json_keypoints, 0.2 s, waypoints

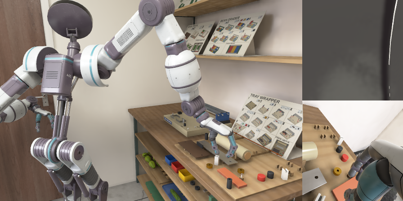R -93 -865 929, -3 -12 -99, -33 -94 13, 32, tips 21 32 153, 30 84 155, 6 84 154. L 154 341 844, -36 -28 -89, -25 95 -19, 93, tips 21 -1 153, 30 -115 154, 6 -115 154. Base. Camera -1045 -809 1397, 93 27 -24, 28 -96 -2
{"right": {"points": [-89.5, -850.2, 1048.3, -84.9, -840.6, 926.0, -101.9, -888.9, 932.5], "thumb": [21.5, 31.9, 153.3], "index": [30.0, 83.8, 154.5], "middle": [5.9, 84.1, 154.5]}, "left": {"points": [197.8, 374.1, 951.1, 139.9, 394.1, 833.5, 168.4, 287.0, 855.5], "thumb": [21.5, -1.3, 153.1], "index": [29.8, -114.8, 154.5], "middle": [6.0, -114.5, 154.4]}, "base": [0.0, 0.0, 0.000]}

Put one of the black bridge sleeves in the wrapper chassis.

{"right": {"points": [-147.1, -869.5, 1039.8, -138.0, -854.3, 918.4, -163.9, -898.7, 921.8], "thumb": [21.6, 32.5, 153.2], "middle": [5.9, 83.3, 154.4]}, "left": {"points": [198.0, 373.8, 951.1, 139.9, 393.9, 833.5, 168.4, 286.8, 855.4], "thumb": [21.7, -1.6, 152.7], "index": [29.8, -114.6, 154.1], "middle": [5.9, -114.8, 154.4]}, "base": [0.1, 0.1, 0.000]}
